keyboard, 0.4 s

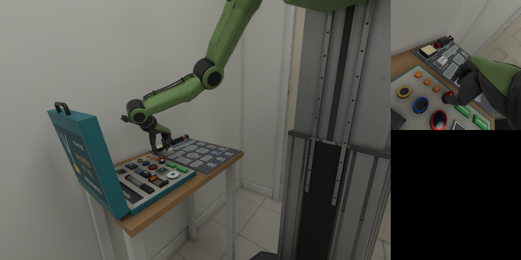R -165 283 713, -1 100 5, 53 -4 84, 38, tips 15 20 124, 24 74 126, 6 73 125, -10 40 66. Base. Camera 1159, -2 27 96, 100 6 0

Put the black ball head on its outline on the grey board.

> a1 f4 s7 k1 q1 l1 x5 index 0 -4 0 middle 0 -4 0
